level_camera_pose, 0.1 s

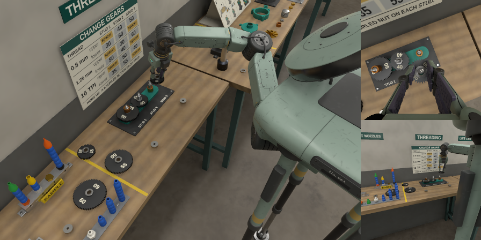R -106 848 1006, -19 95 26, 79 0 61, 28. Base. Camera 1015, 0 76 65, 100 0 0
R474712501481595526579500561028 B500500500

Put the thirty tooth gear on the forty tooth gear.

R462711497479594525575499566017
